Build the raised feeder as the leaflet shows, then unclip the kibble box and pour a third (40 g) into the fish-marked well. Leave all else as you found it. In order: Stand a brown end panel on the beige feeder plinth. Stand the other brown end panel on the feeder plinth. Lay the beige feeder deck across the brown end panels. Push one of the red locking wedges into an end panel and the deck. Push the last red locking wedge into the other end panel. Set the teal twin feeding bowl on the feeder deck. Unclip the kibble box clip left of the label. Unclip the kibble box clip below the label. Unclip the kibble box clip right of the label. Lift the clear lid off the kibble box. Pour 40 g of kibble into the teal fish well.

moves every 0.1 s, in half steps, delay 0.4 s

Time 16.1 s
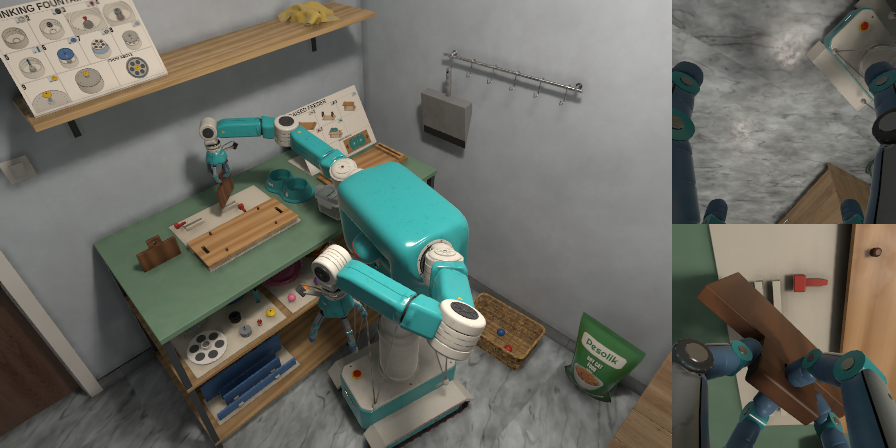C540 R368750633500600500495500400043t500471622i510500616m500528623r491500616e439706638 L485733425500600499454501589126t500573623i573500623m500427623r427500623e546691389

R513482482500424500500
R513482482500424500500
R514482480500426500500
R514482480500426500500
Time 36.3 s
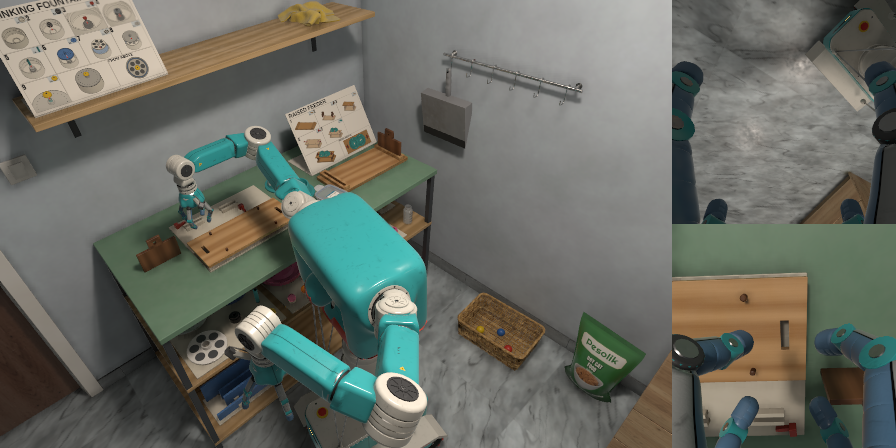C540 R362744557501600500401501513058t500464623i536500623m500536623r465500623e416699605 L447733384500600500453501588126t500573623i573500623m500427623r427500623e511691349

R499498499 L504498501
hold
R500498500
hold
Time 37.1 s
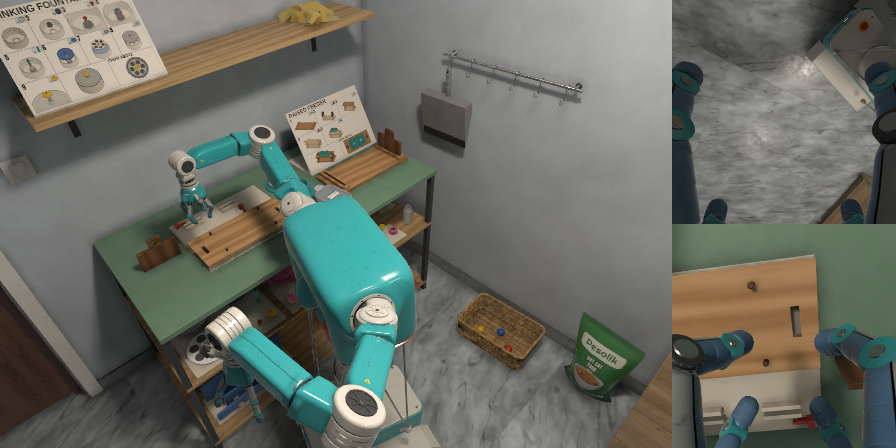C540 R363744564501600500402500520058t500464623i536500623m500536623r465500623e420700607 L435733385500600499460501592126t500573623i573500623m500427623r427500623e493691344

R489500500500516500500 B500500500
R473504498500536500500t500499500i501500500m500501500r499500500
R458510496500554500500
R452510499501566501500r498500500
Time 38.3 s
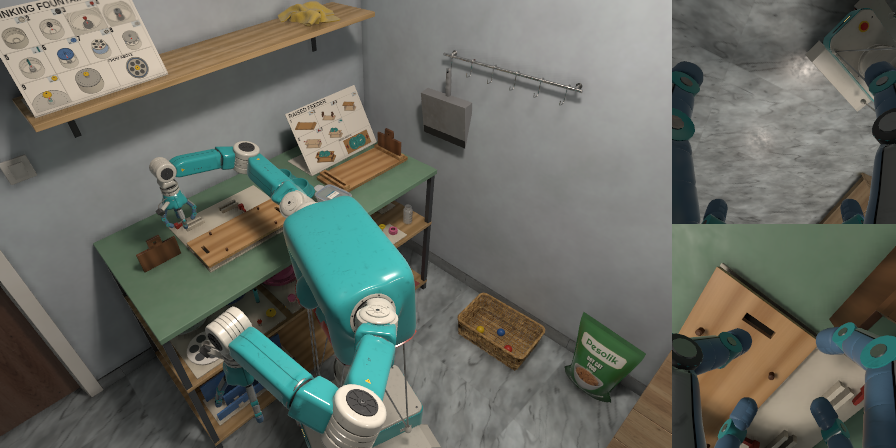C540 R344749563501600500452500588061t500463623i537500623m500537623r463500623e405711601 L435733385500600499460501592126t500573623i573500623m500427623r427500623e493691344

R446512496501572501500i501500500m500501500r499500500
R446512496501572501500i502500500
R446512496501572501500m500501500r499500500
R449510499499570501500i501500500m500501500r499500500
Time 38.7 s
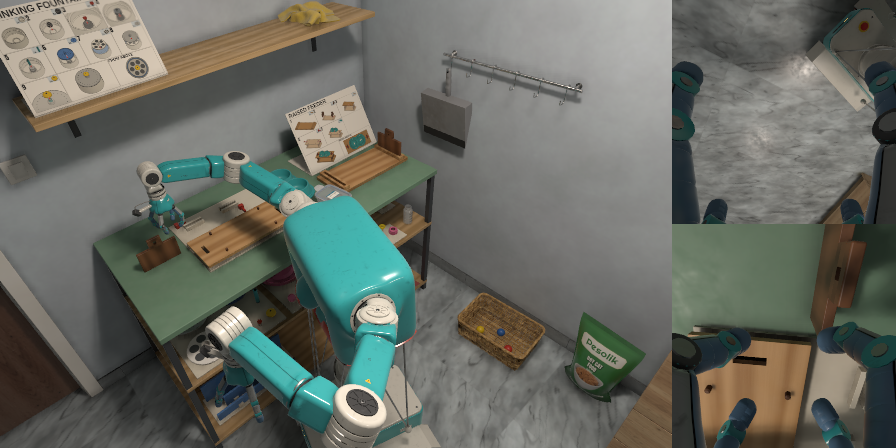C540 R332752562500600499505500600063t500462623i538500623m500538623r462500623e396716594 L435733385500600499460501592126t500573623i573500623m500427623r427500623e493691344

R459506498499556501500
R473504498501538501500
R487500498501520501500
hold
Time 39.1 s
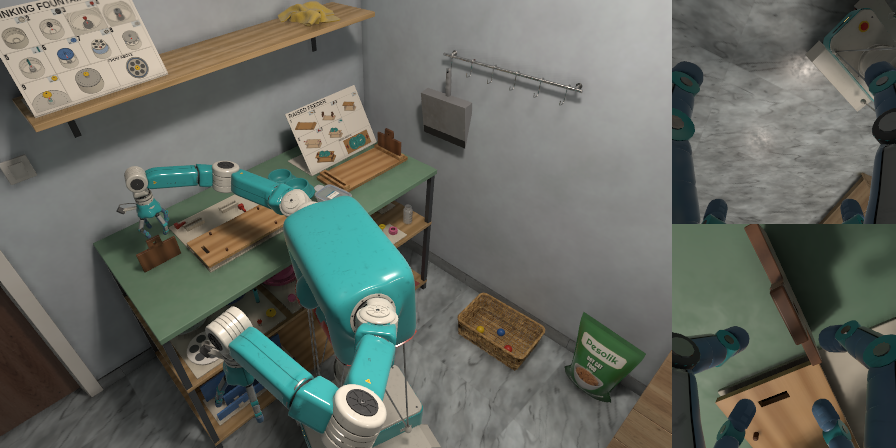C540 R320755561501600500557500582065t500461623i539500623m500539623r461500623e388719584 L435733385500600499460501592126t500573623i573500623m500427623r427500623e493691344

hold
hold
R501508501i499500500
R499520501500502500500m500499500r501500500
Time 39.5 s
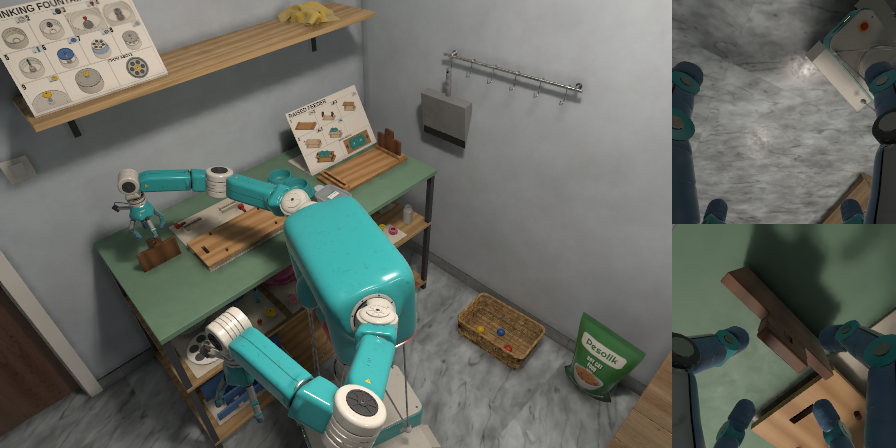C540 R315757561500600500575500566065t500461623i539500623m500539623r461500623e384719576 L435733384500600499460501592126t500573623i573500623m500427623r427500623e493691344

R497530500500504500500t500504500i493500499m500493499r507500499
R497534500t500503500i497500500m500497500r503500500
R500532500t500505500i493500499m500493499r507500499
R501528499t500508499i490500498m500490498r510500498
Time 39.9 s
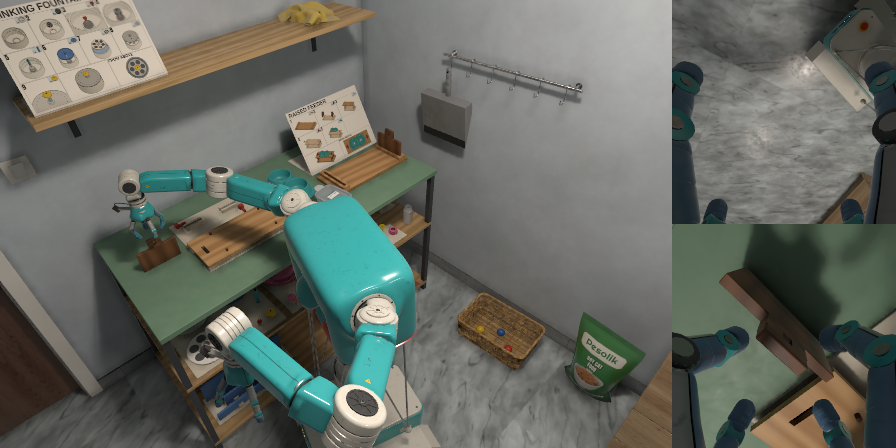C540 R315758561500600500575500566065t500461623i539500623m500539623r461500623e384719577 L435733384500600499460501592126t500573623i573500623m500427623r427500623e493691344

R501520499t500500501i501500500m500501500r499500500
R501512501t500498501i504500501m500504501r496500501
R501506501m500506502
Rm500503501
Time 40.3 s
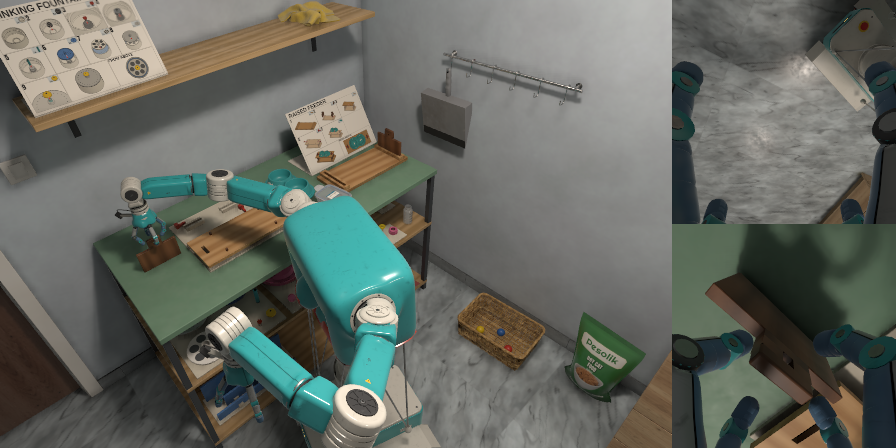C540 R314766561500600500576500565055t500465623i534500622m500534623r466500622e384723577 L435733385500600499460501592126t500573623i573500623m500427623r427500623e493691344

Rm500501500
hold
Rt500505499i496500500m500495499r504500500
Rt500513500i488500500m500488500r512500500
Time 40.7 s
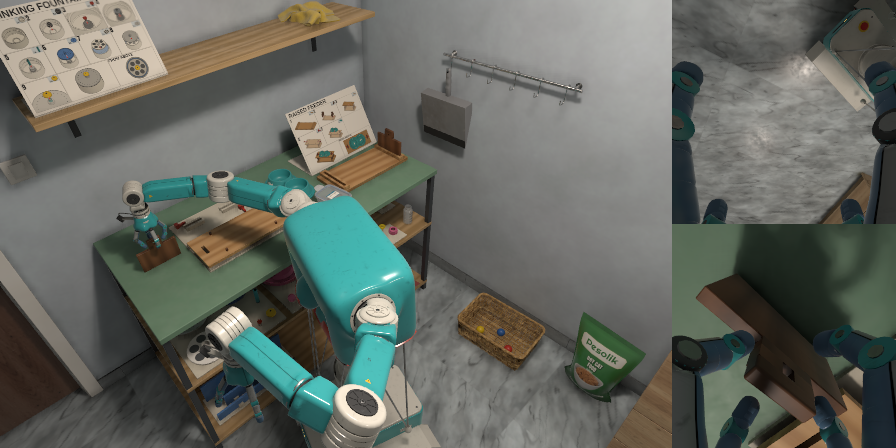C540 R314769561500600500576500565057t500465624i535500623m500535623r465500623e384724577 L435733385500600499460501592126t500573623i573500623m500427623r427500623e493691344

Rm500488500
Rt500503500i497500500m500497500r503500500
Rt500510495i488500494m500483493r512500494
Rt500521488i475500485m500468483r526500485
Rt500528483i467500478m500461475r533500478
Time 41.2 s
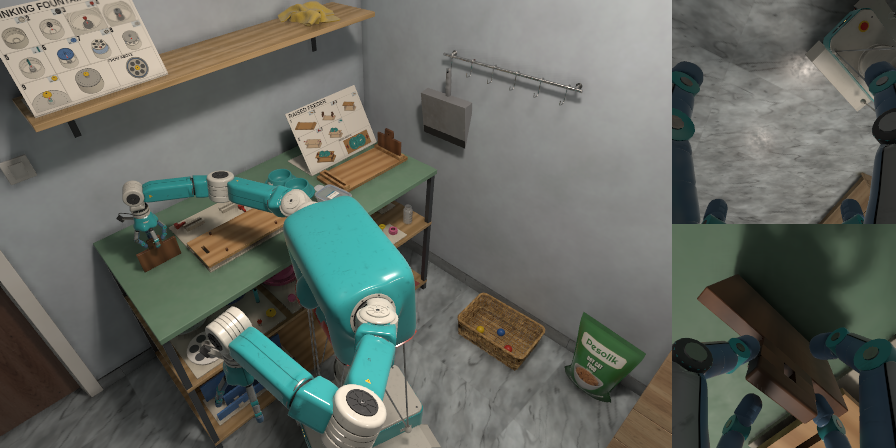C540 R314769561500600500576500565047t500471624i529500623m500531624r471500623e384724577 L435733385500600499460501592126t500573623i573500623m500427623r427500623e493691344

Ri477500485r523500485
Rt500531483i483500491m500458473r518500489
Ri484500492r518500490
Rt500530484i484500491r518500489
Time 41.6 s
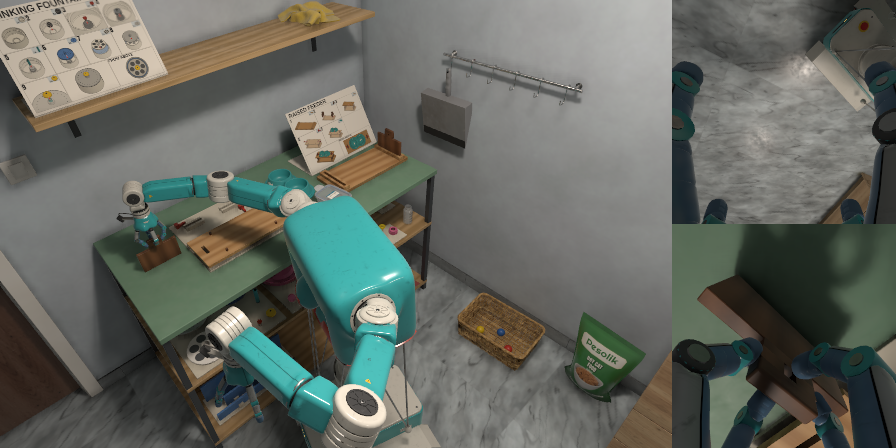C540 R314769561500600500576500565044t500472623i511500615m500529623r489500615e384724577 L435733385500600499460501592126t500573623i573500623m500427623r427500623e493691344

R503492500
R501482499t500531483i483500488
R501468499
R504452499
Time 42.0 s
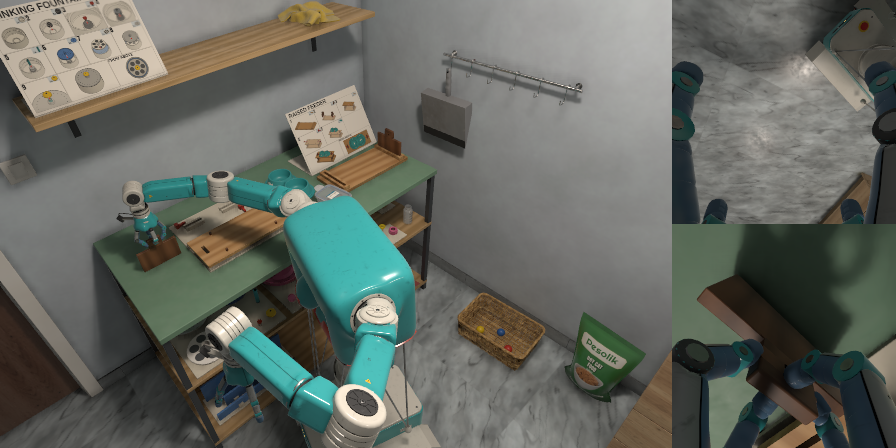C540 R314769561500600500576500565043t500472622i509500615m500529623r490500616e384724577 L435733385500600499460501592126t500573623i573500623m500427623r427500623e493691344

R507438499
R517426489
R529420481
R534416475e513462510
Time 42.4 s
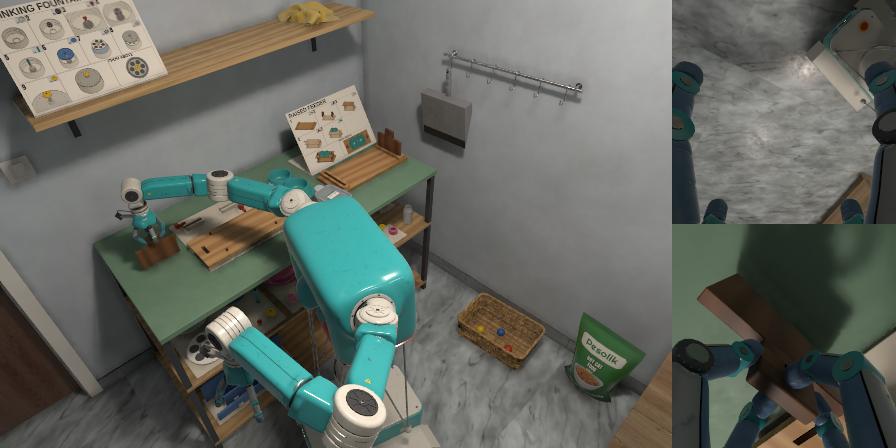C540 R314764561500600500576500565043t500472622i509500615m500529623r490500616e384723577 L435733385500600499460501592126t500573623i573500623m500427623r427500623e493691344

R537416475e515448510
R537416475e518440507
R537416475e516440502
R537416472e517440497
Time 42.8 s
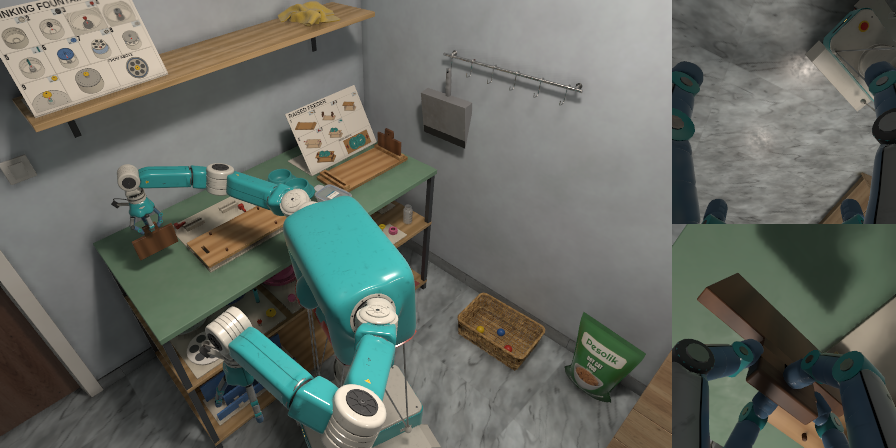C540 R318749557500600500576500565043t500472622i509500615m500529623r490500616e384717577 L435733385500600499460501592126t500573623i573500623m500427623r427500623e493691344

R536420474e517444495
R529434481e511458492
R521454488e510468493
R511476495
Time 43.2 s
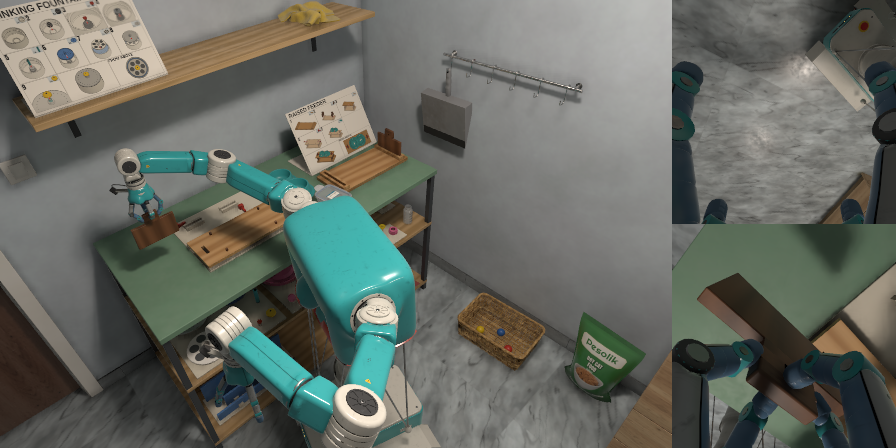C540 R326731552500600500576500565043t500472622i509500615m500529623r490500616e388705579 L435733385500600499460501592126t500573623i573500623m500427623r427500623e493691344

R504490499
Rt500530484i484500489r519500487
hold
B500500499
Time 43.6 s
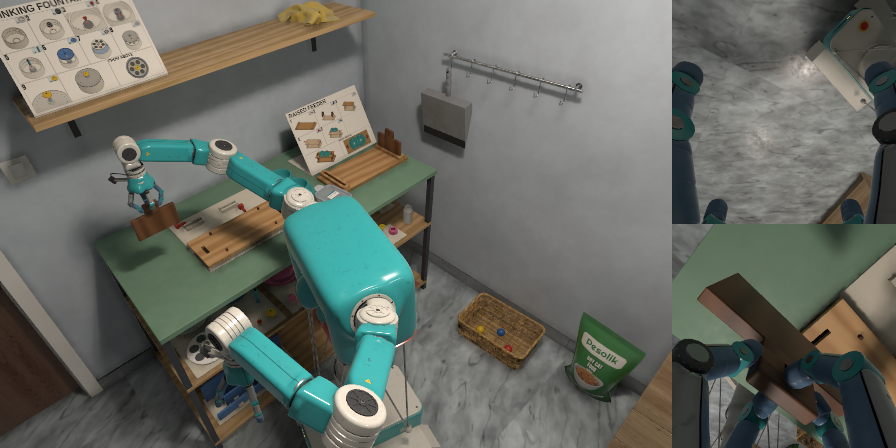C540 R331719548500600500576500565043t500472622i509500615m500529623r490500616e390695578 L435733385500600499460501592126t500573623i573500623m500427623r427500623e493691344

B499500493
B496500482
R504496504 B493500467
L504496504 B491499455
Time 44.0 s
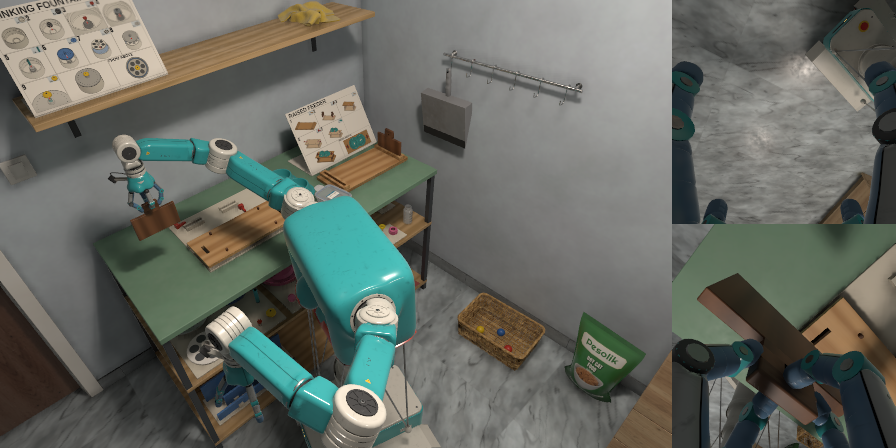C540 R331719548500600500576500565043t500472622i509500615m500529623r490500616e391694577 L435733385500600499460501592126t500573623i573500623m500427623r427500623e493691344

R503496503500502500500 B489498445
B488496435
R501496501 L500498500 B487495426
R503496503 B485493420
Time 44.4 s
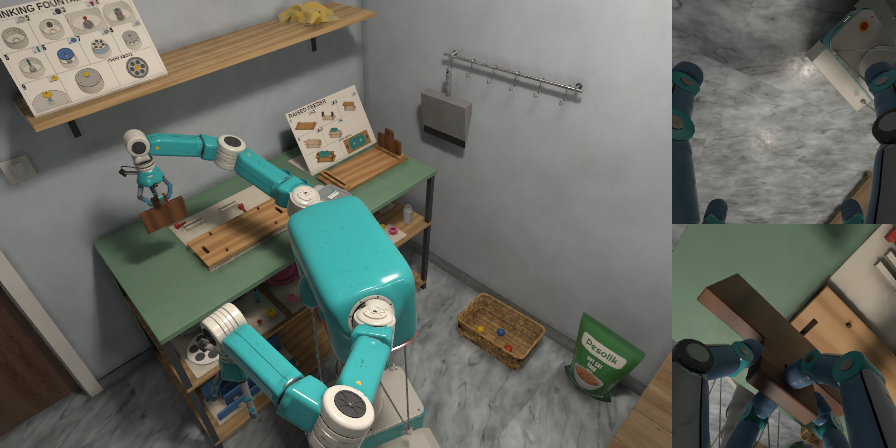C540 R338719558500600500580500559043t500472622i509500615m500529623r490500616e397694582 L431733389500600499466500594126t500573623i573500623m500427623r427500623e488691344

R504496501 L501496501 B485491414
B486489408
L499498501 B487488407
B488486412
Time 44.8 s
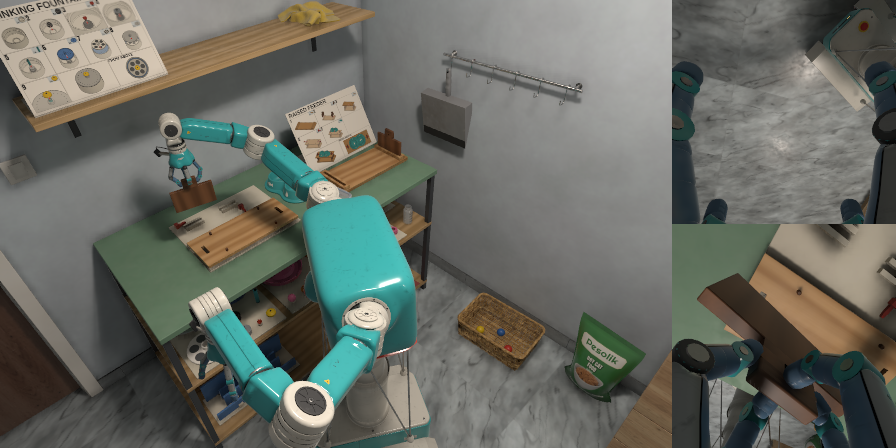C540 R359719583500600500590500544043t500472622i509500615m500529623r490500616e420694596 L422733400500600499482501598126t500573623i573500623m500427623r427500623e471692346

B490484421
B493481434
R499498501 B495480449
R497498500 B497478469
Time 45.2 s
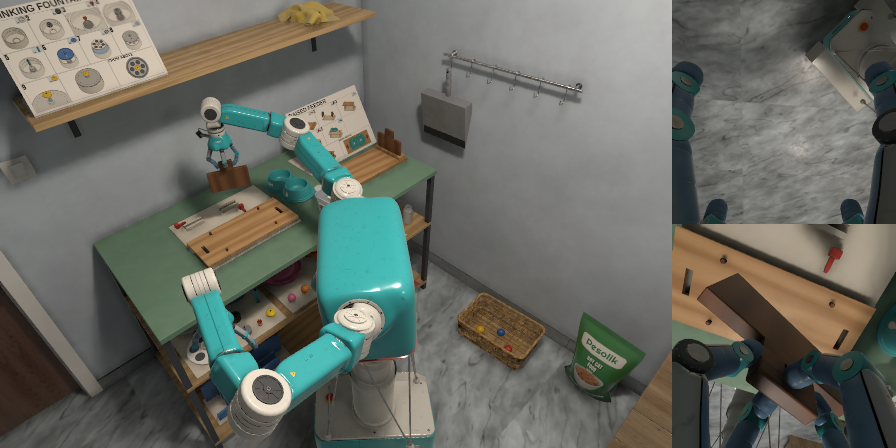C540 R387719607500600500596500526043t500472622i509500615m500529623r490500616e450694608 L413733416500600499502501600126t500573623i573500623m500427623r427500623e452691353

R497496494 L501498496 B500477482
B503476484
L503498500 B507475480
B511474474
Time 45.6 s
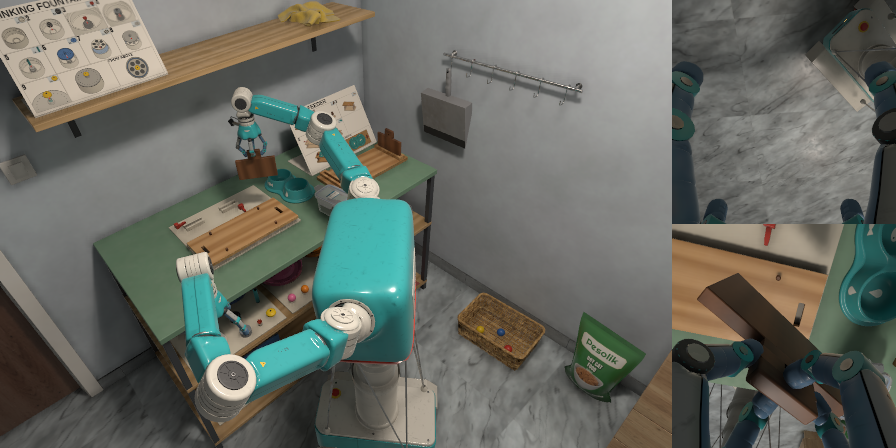C540 R409719622500600500599500512043t500472622i509500615m500529623r490500616e474694614 L407733428500600499516501599126t500573623i573500623m500427623r427500623e435691362

L500498500 B515472468
L499498501 B518471460
B520469453
R501498501m499458472 B521468449
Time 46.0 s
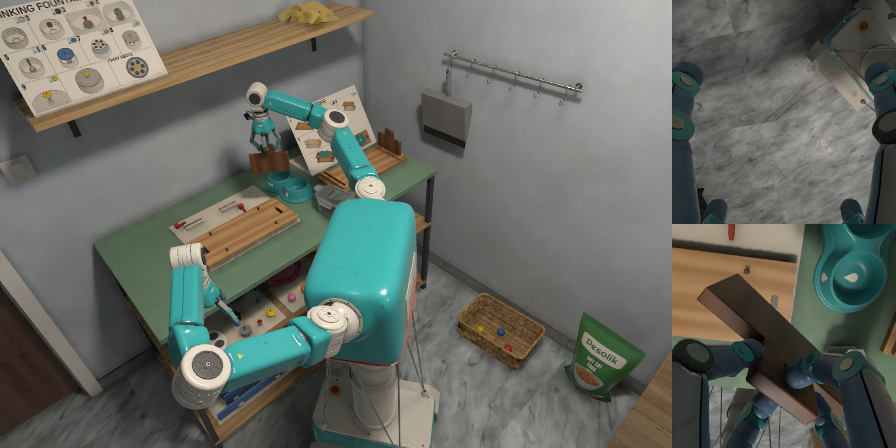C540 R421719631500600500600500502043t500472622i509500615m500529623r490500616e484694616 L400733439500600500526501596126t500573623i573500623m500427623r427500623e422691369

R503496500 B521465449
B520463454
B518461460
B515459468
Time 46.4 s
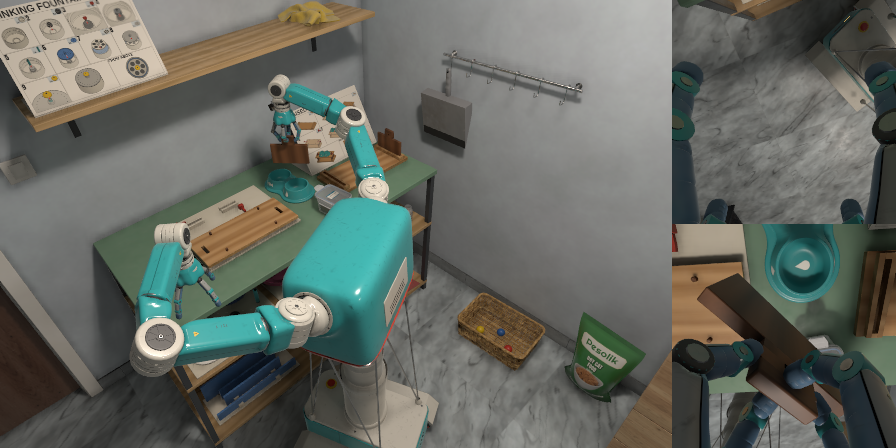C540 R441719645500600500599500483043t500472622i509500615m500529623r490500616e500694619 L385733461500600500544500590126t500573623i573500623m500427623r427500623e395691387

R500496500 B511457480
B507455494
R500496497 B502454508
hold
